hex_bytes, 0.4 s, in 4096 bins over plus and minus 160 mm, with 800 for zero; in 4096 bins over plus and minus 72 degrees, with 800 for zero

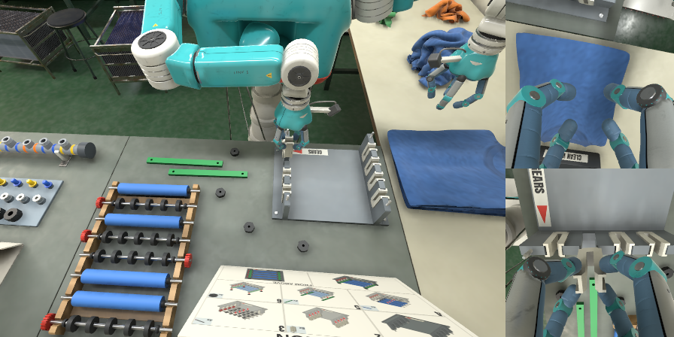R 79 497 422, 0 100 -1, -76 -1 -65, 27, tips 0 -20 123, 22 0 123, 0 21 123, -22 0 123. L 443 417 474, 0 100 -1, -78 0 63, 42, tips 0 27 123, 27 0 123, 0 -28 123, -27 0 123. Base. Camera 1417, -3 83 56, 100 3 0

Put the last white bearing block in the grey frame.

7F17F68D88087F0850E72800800800800800800800800800800800800800800800800800800AB9800800800800800800800800800800800800800800800
